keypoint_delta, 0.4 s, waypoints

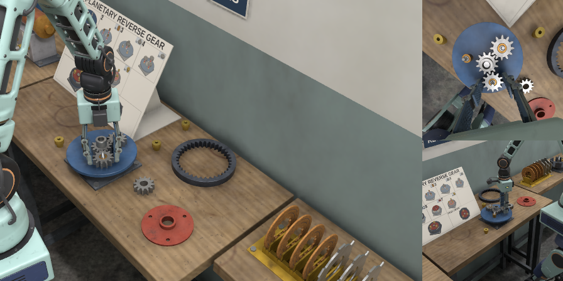R -214 860 959, 0 100 -1, 97 0 23, 52. Base. Camera 934, 5 64 77, 100 -7 0

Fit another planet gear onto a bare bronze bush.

R500503500510499502490499498
